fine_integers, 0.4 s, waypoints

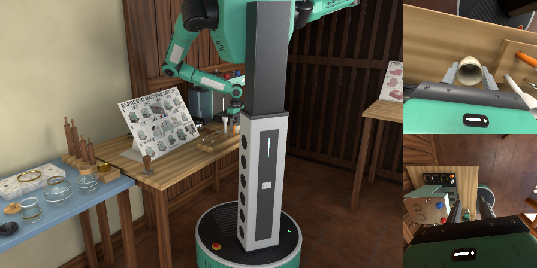R 455 -359 507, 0 0 -100, -70 -71 0, 40. L 253 -21 36, 0 1 -100, -57 82 1, 53. Base. Camera -1309 604 628, 90 -25 -35, -27 -96 -2
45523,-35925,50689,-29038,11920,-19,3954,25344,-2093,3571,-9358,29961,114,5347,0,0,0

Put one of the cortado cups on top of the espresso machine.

45512,-35921,50693,-29044,11924,-13,3954,26331,-1695,10018,-9355,29954,93,4349,-5,7,0
